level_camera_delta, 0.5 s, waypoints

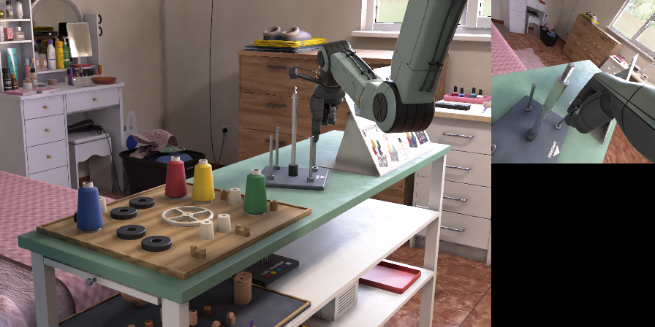R 192 346 1685, -11 99 6, 16 -4 99, 0, tips 20 43 148, 22 64 150, 8 54 76, -14 52 67. Base. Camera 464, 0 25 97, 100 -1 0

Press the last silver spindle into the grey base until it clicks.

R500506499t503513496i502487495m500500500r500500500 B500500500
